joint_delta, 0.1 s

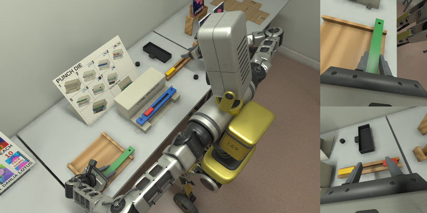R joints 103 84 -120 126 -147 43 66, 475 -335 928, 77 3 -64, 5 -100 0, 66. L joints 44 94 -76 84 -35 75 -120, 295 442 850, 3 -72 -69, -100 -4 0, 30. Torso joints 383. Base. Camera -95 520 1863, 38 -41 -83, -74 -68 0

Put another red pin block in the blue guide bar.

R486511503417546422426500 L500501501502497499502471 B500500500
